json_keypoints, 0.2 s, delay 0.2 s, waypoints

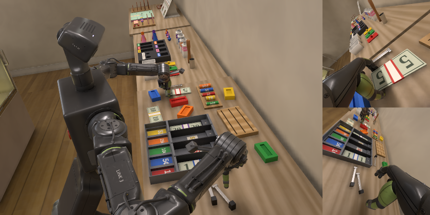R 353 -342 183, 0 0 -100, 63 78 0, 77, tips 15 1 124, 24 92 126, 6 93 125, -10 41 66, -22 39 59. L 499 526 14, 0 0 -100, -30 -95 0, 65, tips 15 -7 124, 24 -86 125, 7 -88 125, -10 -41 66, -21 -39 60. Base. Camera -1 -879 847, 25 81 -53, 92 -37 -12
{"right": {"points": [352.2, -341.3, 302.7, 322.6, -379.4, 182.7, 383.0, -304.1, 182.7], "thumb": [15.3, 0.8, 124.1], "index": [23.9, 92.1, 125.6], "middle": [6.3, 92.8, 125.1], "ring": [-9.9, 40.7, 65.6], "little": [-21.7, 39.3, 59.4]}, "left": {"points": [498.0, 526.5, 134.0, 485.8, 486.0, 14.0, 511.4, 566.9, 14.1], "thumb": [15.2, -7.1, 124.1], "index": [24.0, -86.4, 125.3], "middle": [6.5, -87.6, 124.7], "ring": [-9.6, -40.6, 66.4], "little": [-20.8, -38.8, 59.8]}, "base": [0.0, 0.0, 0.000]}

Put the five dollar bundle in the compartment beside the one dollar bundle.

{"right": {"points": [351.3, -341.7, 303.2, 321.8, -380.2, 183.2, 382.4, -304.2, 183.2], "thumb": [15.2, 0.9, 124.1], "middle": [6.4, 92.6, 125.1], "ring": [-9.9, 40.7, 65.8], "little": [-21.4, 39.3, 58.7]}, "left": {"points": [499.2, 525.6, 132.5, 487.9, 492.7, 12.8, 508.8, 557.2, 12.3], "thumb": [15.9, -25.9, 122.1], "index": [22.9, -77.5, 124.8], "middle": [6.1, -78.1, 123.6], "ring": [-9.6, -40.6, 64.4], "little": [-20.7, -38.8, 58.8]}, "base": [-0.1, 0.2, 0.001]}
